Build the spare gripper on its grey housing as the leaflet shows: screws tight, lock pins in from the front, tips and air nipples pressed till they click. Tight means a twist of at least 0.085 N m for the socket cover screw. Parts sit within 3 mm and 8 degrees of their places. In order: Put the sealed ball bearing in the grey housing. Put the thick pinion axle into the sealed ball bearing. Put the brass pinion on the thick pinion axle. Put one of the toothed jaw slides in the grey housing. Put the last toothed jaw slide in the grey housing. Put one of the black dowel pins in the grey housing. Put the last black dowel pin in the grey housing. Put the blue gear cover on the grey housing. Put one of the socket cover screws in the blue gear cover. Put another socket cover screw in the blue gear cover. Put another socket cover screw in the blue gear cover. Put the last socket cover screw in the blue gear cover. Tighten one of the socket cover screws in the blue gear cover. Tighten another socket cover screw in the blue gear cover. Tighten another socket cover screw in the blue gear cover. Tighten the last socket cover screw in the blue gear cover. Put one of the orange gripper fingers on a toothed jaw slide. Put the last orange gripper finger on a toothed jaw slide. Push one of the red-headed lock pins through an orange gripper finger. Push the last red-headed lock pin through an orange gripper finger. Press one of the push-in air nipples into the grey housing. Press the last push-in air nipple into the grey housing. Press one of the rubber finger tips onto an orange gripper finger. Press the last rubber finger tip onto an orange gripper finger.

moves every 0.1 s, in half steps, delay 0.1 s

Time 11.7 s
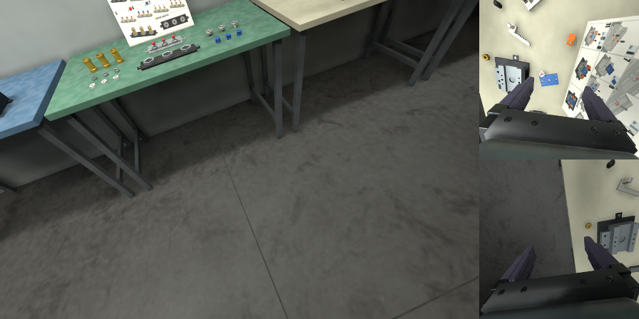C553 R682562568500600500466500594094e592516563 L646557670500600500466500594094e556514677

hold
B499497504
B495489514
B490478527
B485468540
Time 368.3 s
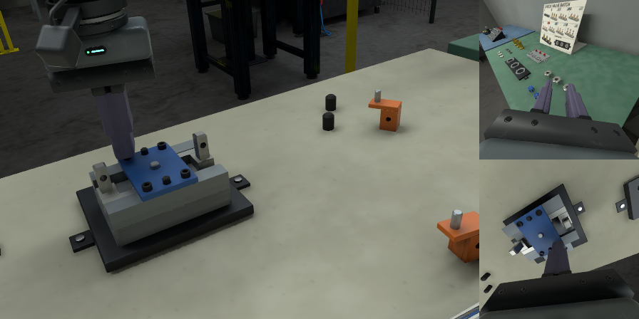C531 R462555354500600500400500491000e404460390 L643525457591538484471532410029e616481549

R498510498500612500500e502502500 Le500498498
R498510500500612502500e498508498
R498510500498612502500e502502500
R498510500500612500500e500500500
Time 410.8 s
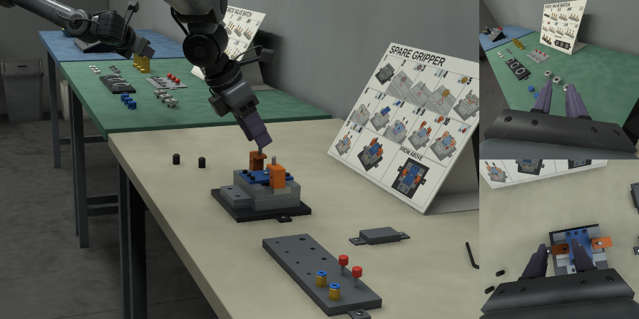C516 R505585571548586517532500405047e450496495 L430567749531538587584532456029e334523739

R515478450502514492500e478492468
R523480430502522488500
R529484412504528484500
R531488400504530482500
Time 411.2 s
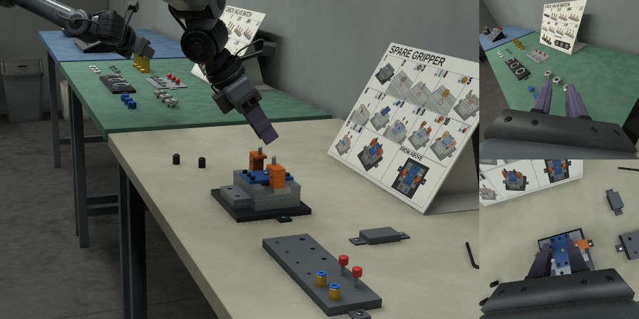C516 R509581559556582511519500402027e446495488 L430567749531538587584532456029e334523739

R533492394502530482500
R533498392500530482500
R533500392498530482500
R533502392498528482500
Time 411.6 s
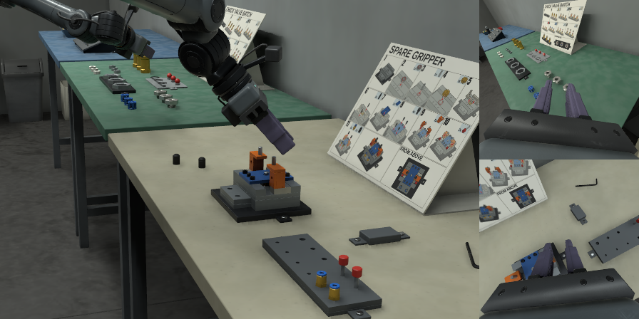C516 R516579536568574498497500400026e436500476 L430567749531538587584532456029e334523739

R531504394498528482500
R531508392496528484500
R531512394496528484500
R531518394496528484500
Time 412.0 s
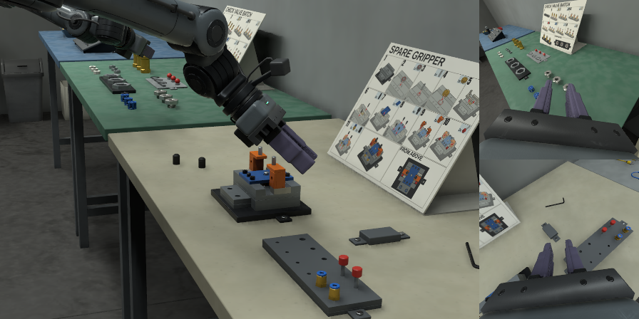C516 R523581512574565481476500403026e428504469 L430567749531538587584532456029e334523739

R529522396494526484500
R527526398494526484500
R523534408494524486500
R521538420494520488500
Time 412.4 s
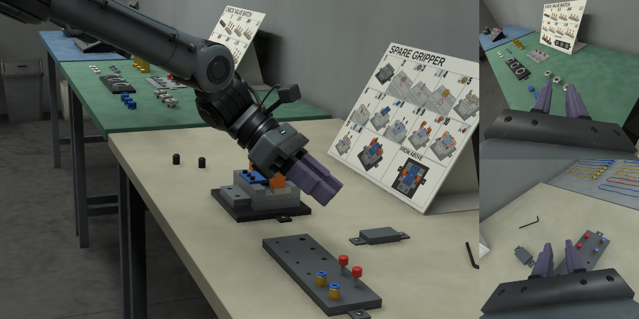C516 R530586489575555463456500410026e425508468 L430567749531538587584532456029e334523739

R517540440496514492500e512522510
R512540458e510518508
R506534476500502498500e510510508
R506522488
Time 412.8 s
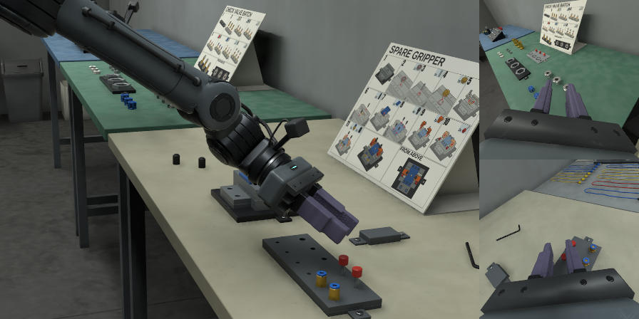C516 R533595476574550456449500414026e428511470 L430567749531538587584532456029e334523739

R502514496
hold
hold
R500500500
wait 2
R500514500
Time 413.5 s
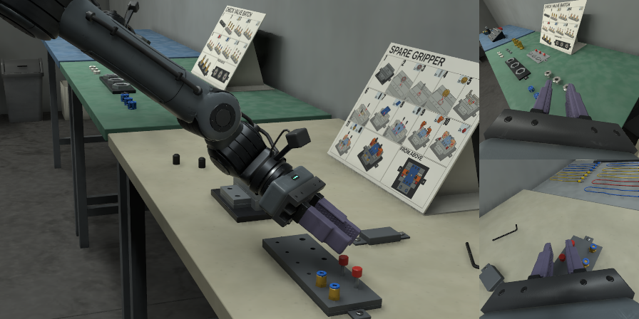C516 R533597476574550456449500414026e429512471 L430567749531538587584532456029e334523739

R498524498
R498526500
R500520500
R500512500
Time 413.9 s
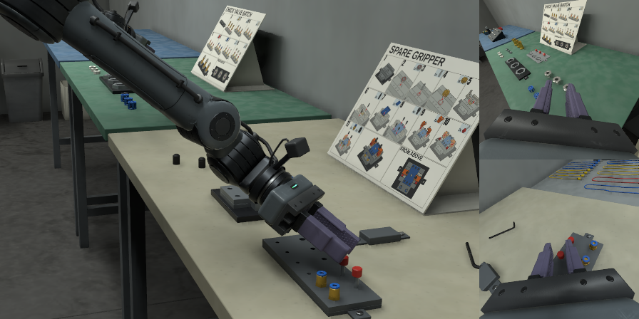C516 R533601475574550456449500414026e431513472 L430567749531538587584532456029e334523739

hold
hold
R500500500
hold
hold
R500500500500500500474
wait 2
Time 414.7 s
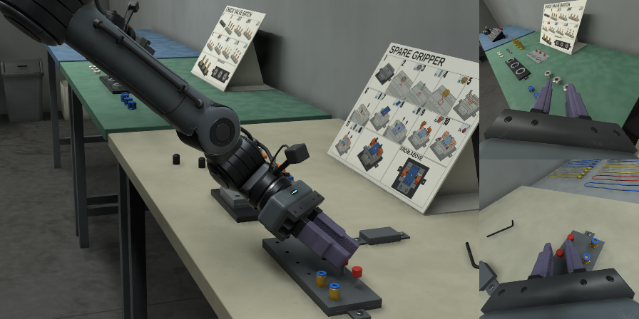C516 R533603475574550456449501414026e431514473 L430567749531538587584532456029e334523739

hold
hold
hold
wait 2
R500486500
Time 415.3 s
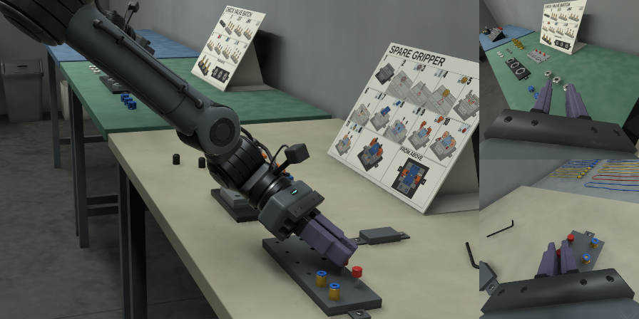C516 R533603475574550456449501414013e431514473 L430567749531538587584532456029e334523739

R500468502
R496448506502504504500
R492436510504510506500
R488434520508520512500
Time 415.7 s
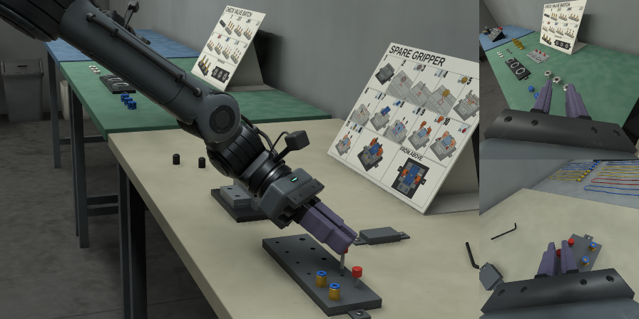C516 R533596476573551455448500415013e429512470 L430567749531538587584532456029e334523739

R482438526510528516500
R478440532514534518500
R472446540518540520500e567472559
R467450548522546522500e577458573
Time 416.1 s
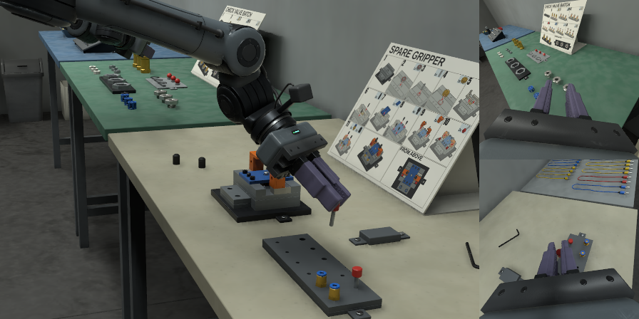C516 R529582482559561448433501425013e433509473 L430567749531538587584532456029e334523739

R469458550520544520500e567436577
R473472544518536516500e549420569
R474476536518534512500e535422562
R474478536518534512500e525432558
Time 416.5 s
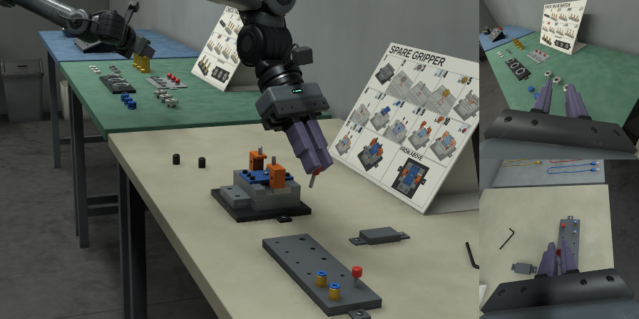C516 R523574492534576445415501448013e446496488 L430567749531538587584532456029e334523739

R469478552526542512500e521438558
R459476572534552512500e515442556
R455480585540558510500e508454542
R457486590542560506500e500474518
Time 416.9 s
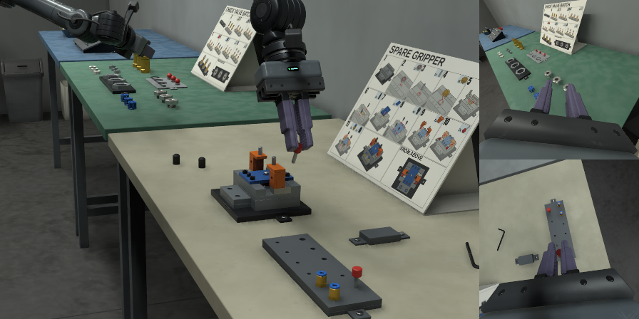C516 R515569503512588454403501477013e450482500 L430567749531538587584532456029e334523739

R459494592544560499500e492494488
R459500592544560495500
R461506592542560492500
R463510594540560486500
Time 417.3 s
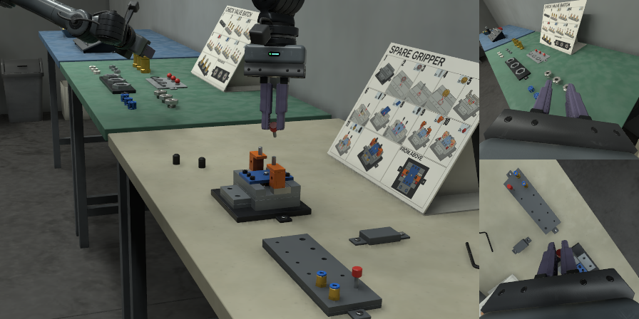C516 R506567523497598483403501523013e448480498 L430567749531538587584532456029e334523739

R465518594538560480500
R469526590538560478500e463538438
R471532588534560474500
R471538588530558470500
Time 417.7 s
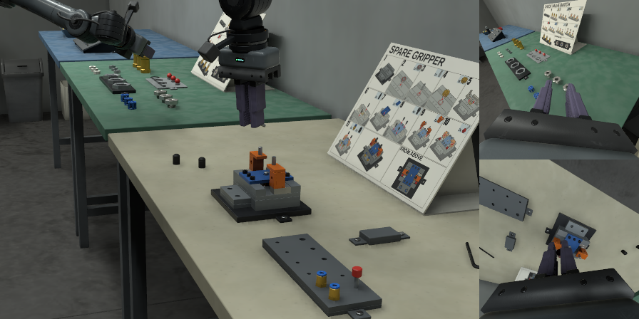C516 R499571543510599509423502563013e442487485 L430567749531538587584532456029e334523739

R475550582526554468500
R477558574522550470500
R479562560516540474500
R483564546512528480500
